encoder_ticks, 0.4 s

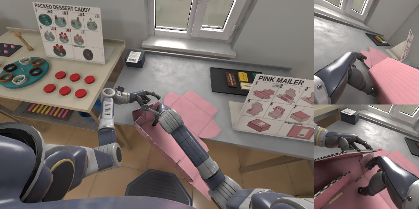R joints -10 12 -39 97 -10 -74 64, 419 77 813, -3 35 -94, 99 -11 -8, 67, tips 15 6 124, 23 88 125, 6 88 125, -10 40 66, -21 39 59. L joints 5 21 19 63 62 -89 -21, 492 108 817, -31 -85 -42, -95 32 3, 96, tips 14 13 123, 24 -106 124, 6 -106 125, -10 -41 66, -21 -39 59. Torso joints 580. Base. Head 10 57. Camera 102 14 1429, 54 10 -84, 18 -98 0
1939,2190,1608,3157,1934,1205,2773,67,15,6,124,23,88,125,6,88,125,-10,40,66,-21,39,59,2110,2289,2259,2759,2759,1035,1804,96,14,13,123,24,-106,124,6,-106,125,-10,-41,66,-21,-39,59,580,0,0,2048,2167,2691

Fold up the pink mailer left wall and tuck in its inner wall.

1968,2164,1619,3162,1913,1229,2734,68,15,5,125,24,89,126,6,88,125,-10,41,66,-21,39,60,2109,2289,2258,2762,2758,1036,1809,96,19,11,123,24,-106,124,6,-106,125,-10,-41,65,-21,-39,59,580,0,0,2048,2167,2691
